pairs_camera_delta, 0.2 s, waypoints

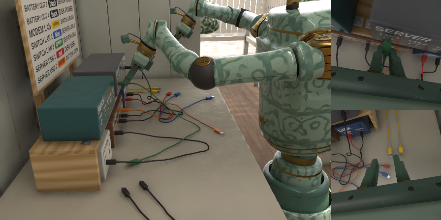R 23 -292 1413, -58 75 30, -1 -38 93, 31. L -140 -105 1118, -54 78 32, -1 -39 92, 15. Base. Camera 1324, -2 -92 -39

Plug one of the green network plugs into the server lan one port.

R: position x=+0 y=+0 z=+0 rotation rx=+0.0 ry=+0.0 rz=-0.1 | L: position x=-4 y=+1 z=+0 rotation rx=+0.0 ry=-0.1 rz=+0.1 grip=-15 | base forward=+0 left=+0 turn_left=+0.0
